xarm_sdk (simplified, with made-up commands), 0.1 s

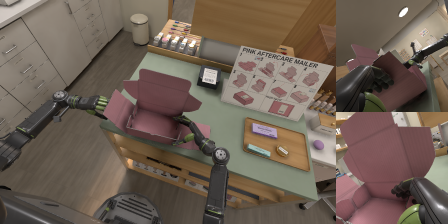R 486 -123 923, -13 91 -39, 94 24 25, 96, tips 15 -14 122, 21 100 125, 6 100 125, -5 101 119, -28 96 106. L 457 191 918, 12 -76 -64, -10 63 -77, 73, tips 15 -3 125, 21 -91 125, 5 -91 126, -13 -92 122, -28 -92 108. Base. Camera 146 -167 1580, 54 13 -83, 32 -95 5
right.set_servo_cartesian([485.5, -123.0, 922.6, 146.9, -62.4, 134.4])
right.set_gripper_position(850)
right.move_thumb(15.3, -14.5, 121.8)
right.move_index(20.8, 99.9, 125.5)
right.move_middle(6.5, 100.3, 124.9)
right.move_ring(-4.7, 101.4, 119.2)
right.move_little(-27.8, 95.9, 106.5)
left.set_servo_cartesian([456.8, 191.4, 918.2, -129.8, 0.1, -171.0])
left.set_gripper_position(646)
left.move_thumb(14.7, -2.8, 124.6)
left.move_index(21.0, -90.6, 125.5)
left.move_middle(4.5, -90.9, 125.8)
left.move_ring(-12.7, -91.5, 122.0)
left.move_little(-27.7, -92.3, 107.9)
base.move(0.0, 0.0, 0.0)

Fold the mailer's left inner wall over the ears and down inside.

right.set_servo_cartesian([483.7, -123.3, 909.9, 153.2, -64.7, 128.7])
right.move_thumb(14.9, -13.7, 122.0)
right.move_index(20.7, 100.0, 125.5)
right.move_middle(4.1, 98.6, 125.2)
right.move_ring(-12.6, 94.8, 121.4)
right.move_little(-27.6, 95.7, 106.5)
left.set_servo_cartesian([455.9, 202.4, 924.3, -129.9, -0.1, -170.6])
left.set_gripper_position(647)
left.move_thumb(14.9, -2.4, 124.5)
left.move_index(21.0, -90.8, 125.1)
left.move_middle(3.5, -91.4, 124.9)
left.move_ring(-12.7, -91.3, 122.0)
base.move(-0.1, -0.1, 0.0)
